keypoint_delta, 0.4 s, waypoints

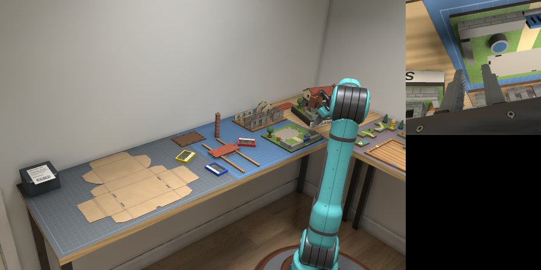R 594 866 1773, -32 87 37, -75 0 -66, 25. Base. Camera 942, 1 47 88, 100 -3 0

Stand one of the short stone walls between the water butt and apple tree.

R440464588484517450522517425
